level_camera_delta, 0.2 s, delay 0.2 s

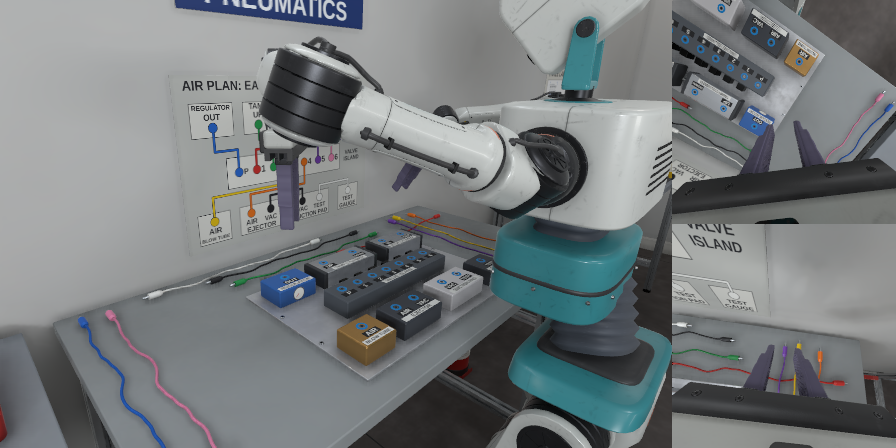R 212 326 1308, -37 84 40, 73 0 68, 36. L -83 246 729, 1 100 0, -11 0 -99, 36. Base. Camera 462, 0 33 94, 100 -1 0

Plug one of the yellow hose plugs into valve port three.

R506563560516498515500 L453535461500468503500 B500500500
